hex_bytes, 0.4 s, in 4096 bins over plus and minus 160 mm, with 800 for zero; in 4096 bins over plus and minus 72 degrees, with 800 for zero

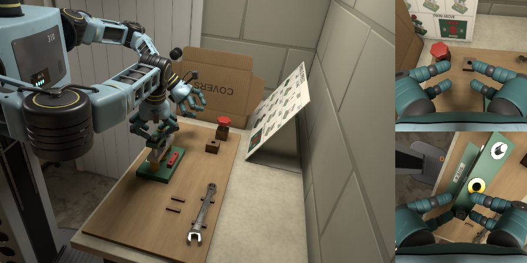R -97 450 693, -4 99 17, 98 0 22, 25, tips 19 -21 109, 19 21 109, -19 21 109, -19 -21 109. L 50 450 861, 75 64 -14, -19 0 -98, 30, tips 19 23 109, 19 -23 109, -19 -24 109, -19 24 109. Base. Camera 1443, 4 52 85, 100 -7 0

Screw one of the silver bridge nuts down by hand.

7ED78B80587C7FB538C6A800800800800800800800800800800800800800800800800800800BCC800800800800800800800800800800800800800800800
